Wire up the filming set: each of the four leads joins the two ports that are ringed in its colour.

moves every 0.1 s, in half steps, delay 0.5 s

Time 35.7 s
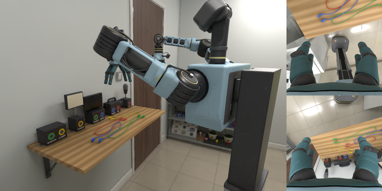C513 R523526542500600500431500427112t519434631i519566631m481566631r481434631e596486523 L464530470500600500569500573112t519566631i519434631m481434631r481566631e471488394

R502498498 L502500498
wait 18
R502494498 L502492498
R502482498e496484500 L502480498e500482504
R502462498e496464500 L502460498e500464504
R502444496e496448500 L502444498e500448504
R502432496e494440498 L502434496e502440504
R502430496e494440498 L502430496e502440504
R502438498e494442498 L502436498e500442504
R502454498e498448502 L502452498e498448502
hold
hold
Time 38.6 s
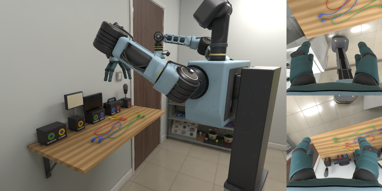C513 R523521542500600500431500427112t519434631i519566631m481566631r481434631e596479523 L464524470500600500569500573112t519566631i519434631m481434631r481566631e471482395

R502494498
R502496498
hold
hold
R516498484t500508500i500492500m500492500r500508500 L522498478t500492500i500508500m500508500r500492500
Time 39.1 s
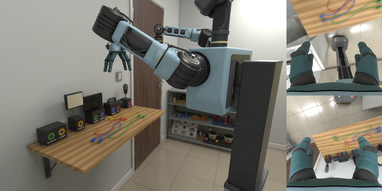C513 R523511542500600500431500427112t519434631i519566631m481566631r481434631e596470523 L464514470500600500569500573112t519566631i519434631m481434631r481566631e471473394

R532498468t500512500i500488500m500488500r500512500 L541498461t500488500i500512500m500512500r500488500
R559498445t500511500 L557498447t500488500i500512500m500512500r500488500
R579496427t500511499i500489499m500489499r500511499 L561498443t500489500i500511500m500511500r500489500
R579498427t500511500i500489500m500489500r500511500 L547498455t500489500i500511500m500511500r500489500
R567498439t500511495i500489497m500489497r500511497 Lt500489495i500511497m500511497r500489497
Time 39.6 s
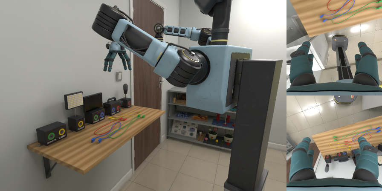C513 R523511542500600500431500427112t519436631i519565631m481565631r481435631e596470523 L465514470500600500569500573112t519565631i519435631m481435631r481565631e471472394

R543500461t500513488i500488490m500488490r500512490 Lt500489489i500511492m500511492r500489492
Rt500517482i500486485m500486485r500514485 Lt500484483i500513486m500513486r500487486
Rt500514484i500485483m500485483r500515483 Lt500486484i500516483m500516483r500484483
Rt500510489i500487487m500487487r500513487 L502500498t500489489i500513486m500513486r500487486
Rt500504496i500490490m500490490r500510490 Lt500496495i500510489m500510489r500490489
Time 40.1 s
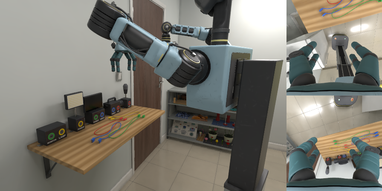C513 R535510530499600501431500427076t519455631i519547631m481547631r481453631e611470524 L474514461500600501569500573077t519545631i519453631m481453631r481547631e470472385

Rt500503497i500496496m500496496r500504496 Lt500497498i500503496m500503496r500497496
Ri500498497m500498497r500502497 Lt500498498i500502497m500502497r500498497
Rt500502499i500498499m500498499r500502499 Lt500498499i500503499m500503499r500497499
Rt500507497i500490495m500490495r500510495 L500498498t500492496i500513494m500513494r500487494
R502498498t500500501i500499499m500499499r500501499 L502498496t500497499i500505498m500505498r500495498
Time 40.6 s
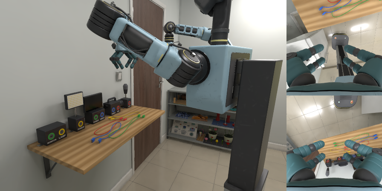C513 R538511528500600500431500427038t519474611i519527612m481527612r481473612e613470524 L474514461500600500569500573039t519527611i519472613m481472613r481528613e470472385

Rt500499500i500501500m500501500r500499500 Lt500492495i500511493m500511493r500489493
Lt500504502i500494502m500494502r500506502
Lt500504501
hold
Lt500502501
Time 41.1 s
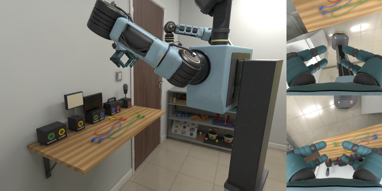C513 R538511528500600500431500427026t519479608i519520608m481520608r481480608e613470524 L474514461500600500569500573024t519521608i519481608m481481608r481519608e470472385

hold
B501499500
B504495502
B510489504
B515482506
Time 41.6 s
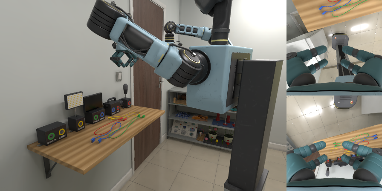C513 R538510528500600500431500427033t519476609i519524609m481524609r481476609e613470524 L475514460500600500569500573032t519524609i519476609m481476609r481524609e470472385

B520476508
B524471510
B529466511
B533462512
B536458514
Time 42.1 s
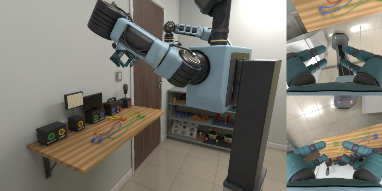C513 R537510532500600500432500427033t519476609i519524609m481524609r481476609e612470530 L474514463500600501568499573033t519524610i519475610m481475610r481525610e470472390

B539454516
B542451517
B544449517
B546447518
B547446518
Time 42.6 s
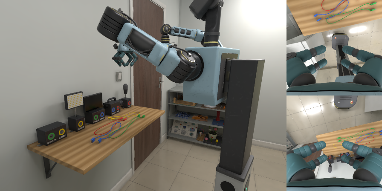C513 R533510556500600500435500424033t519476609i519524609m481524609r481476609e608470556 L473514485500600500565500576033t519524610i519475610m481475610r481525610e472472409

B547446518
B546446518
B546447519
B545448518
B542450517
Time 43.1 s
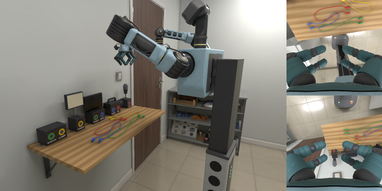C513 R525510589500600500440500420033t519476609i519524609m481524609r481476609e600470595 L470514515500600500559500580033t519524610i519475610m481475610r481525610e474472439

B540453516
B537457514
B534461513
B530465512
B526470510
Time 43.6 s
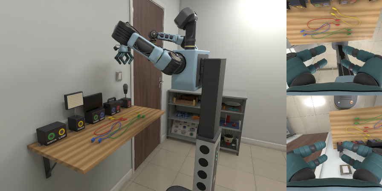C513 R514510623500600500446500416033t519476609i519524609m481524609r481476609e589470633 L464514544500600500554500584033t519524610i519475610m481475610r481525610e474472469

B521475508
B516481507
B511487505
B506493502
hold
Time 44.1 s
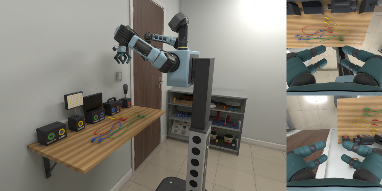C513 R505511646500600500450500413033t519476609i519524609m481524609r481476609e579470660 L459514566500600500550500587033t519524610i519475610m481475610r481525610e472472490

R502498492
hold
hold
hold
hold
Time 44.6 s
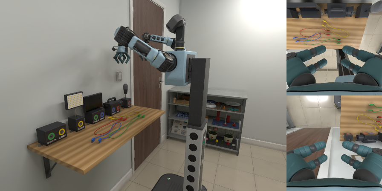C513 R502510653500600500451500413033t519476609i519524609m481524609r481476609e576470668 L457514572500600500549500587033t519524610i519475610m481475610r481525610e471472497

hold
hold
hold
Le492510504
Le480532508
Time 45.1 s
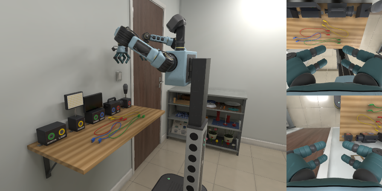C513 R502511653500600500451500413033t519476609i519524609m481524609r481476609e576470668 L457514572500600500549500587033t519524610i519475610m481475610r481525610e471472497

L502500500e470552512
Le466564514
Le466568520
R502500498 Le468572522
R502518492500492500500 L500510494500486500500
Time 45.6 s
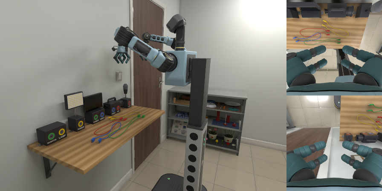C513 R502510653500600500451500413033t519476609i519524609m481524609r481476609e576470668 L457514571500600500549500587033t519524610i519475610m481475610r481525610e470473497

R502542484500482500500 L500524492500466500500
R500584472500468500500 L498544486500436500500
R499622460500452500500 L498564482500406500500
R499650450500442500500 L496578478500386500500
R499664444500436500500e468544518 L496586476500374500500
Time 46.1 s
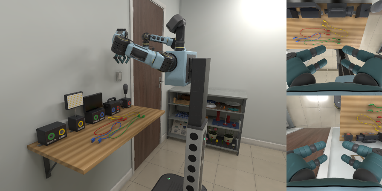C513 R502511653500600500452500412033t519476609i519524609m481524609r481476609e576470668 L457514572500600500548500588033t519524610i519475610m481475610r481525610e464486500

R499668442500432502500e460544513 L496588474500370500500
R499672440498432502500e450546507 L496588474500368500500
R501672440498430502500 L496588474500368500500
R501672442498432502500 L496590474500368500500
R499672442500432502500 L496590474500368500500
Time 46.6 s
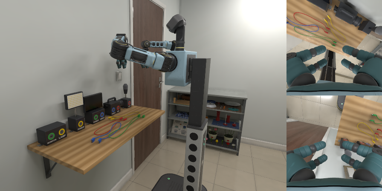C513 R501534646501600501480501402033t519476609i519524609m481524609r481476609e573477672 L456526569500600500490500599033t519524610i519475610m481475610r481525610e464491495

R499672442500432502500 L498590476500368500500e504524474
R501654448500438502500 L496588476500368500500
R501626456498450502500 L496588476500368500500
R502584470498466502500 L498588476500368500500
R502546484 L498588476500366500500
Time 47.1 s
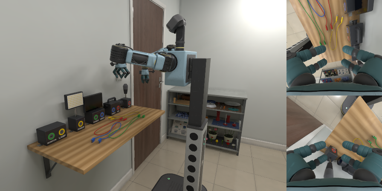C513 R500568635501600500526500403033t519476609i519524609m481524609r481476609e562487672 L455544564500600500416500554033t519524610i519475610m481475610r481525610e464497488

L498588476500366500500
L498588476500368500500e504526486
L496588474500368500500
L496588476500368502500
L498572480500390502500
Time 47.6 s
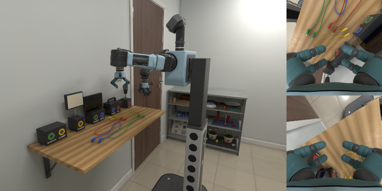C513 R500591627500600500555500416033t519476609i519524609m481524609r481476609e551497669 L454562559500600500405500468033t519524610i519475610m481475610r481525610e465503484

L500550486500424500500
L500530490500452500500
L502518494500468500500
L502516496500476500500
L502514496500478502500
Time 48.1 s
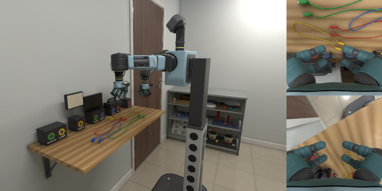C513 R500591627500600500556500417033t519476609i519524609m481524609r481476609e550497669 L453579555500600500463500407033t519524610i519475610m481475610r481525610e466508481

L506514506500482500500e502542502
L504512504502482500500e516594492
L504512504500482502500e530638494
L498512492500478502500e548660497
L496514486500474502500e556650503
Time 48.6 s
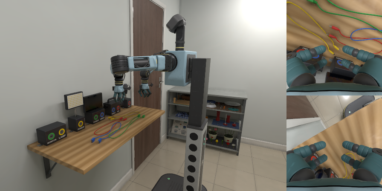C513 R500591627500600500556500417033t519476609i519524609m481524609r481476609e550497669 L453584553500600500489500401033t519524610i519475610m481475610r481525610e466510480

L496518482500472500500e558628509
L494530486500458502500e578646533
L492546488500440502500e611672567
L486566488498428500500e623666586
R502500500 L474584494498436498500e595616581
